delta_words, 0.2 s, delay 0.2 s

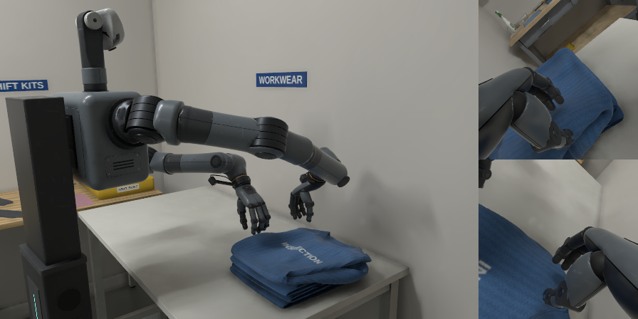R 204 468 1275, 6 99 -8, -53 10 84, 42, tips 17 18 123, 26 76 125, 6 76 125, -15 76 121. L 24 475 1202, 4 100 -8, -55 9 83, 42, tips 17 -17 123, 26 -76 124, 6 -76 125, -15 -76 121. Base. Camera 1405, -1 20 98, 100 3 0

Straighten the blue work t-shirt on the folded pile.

R left 6 down 42 away 13 cw 1t500499500i500500499m500500500r500500500 L left 3 down 33 near 11 tipnear 1 cw 1t500500500i500500500m500500499r500500500 B500500500
